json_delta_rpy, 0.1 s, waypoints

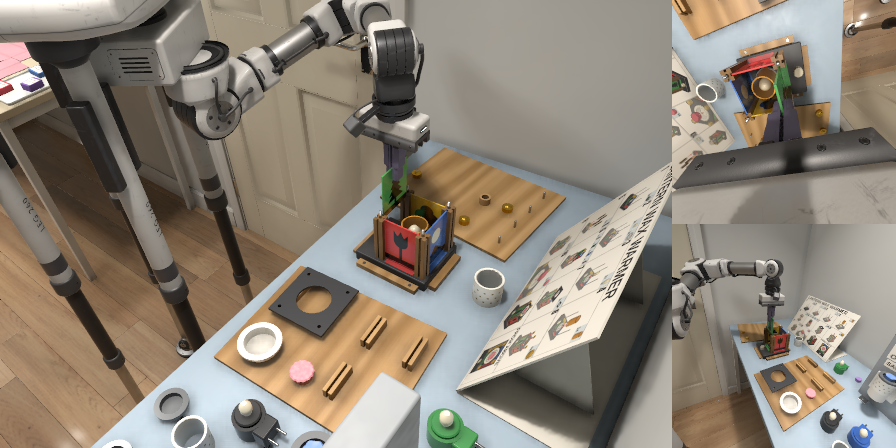R 609 -108 200, 0 1 -100, -85 52 0, 2. Base. Camera 647 -860 754, -15 73 -66, 99 13 -8

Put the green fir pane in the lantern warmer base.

{"arm": {"position": {"x": -0.1, "y": 0.1, "z": -21.1}, "rotation": {"roll": -0.1, "pitch": 0.0, "yaw": 0.0}, "grip": 0.00}, "base": {"forward": -0.5, "left": -0.4, "turn_left": 0.0}}
